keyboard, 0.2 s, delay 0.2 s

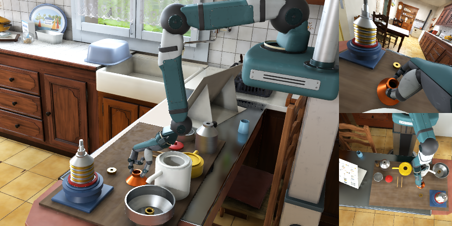R -77 704 1098, -21 91 -34, -86 0 52, 17, tips 15 23 124, 16 68 125, 7 44 70. Camera 750, 2 39 92, 100 -6 0

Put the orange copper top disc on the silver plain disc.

> a2 r15 s1 x15 middle 0 0 -1
